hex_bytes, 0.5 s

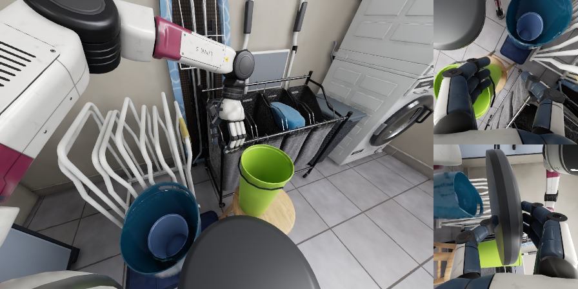R 155 450 -66, -87 -10 48, 8 -100 -5, 37, tips 0 -20 144, 23 33 146, 0 34 147, -23 33 147. L 22 326 362, -14 93 -33, -70 14 70, 55, tips 0 37 145, 23 -35 146, 0 -36 146, -23 -35 146. Camera 1128, 0 67 74, 100 0 0

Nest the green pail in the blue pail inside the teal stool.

84F96E5DA7FE80780CD3F8007F780E8008008008008008008008008004726367CFA964618828FA800800800800800800800800800800800800
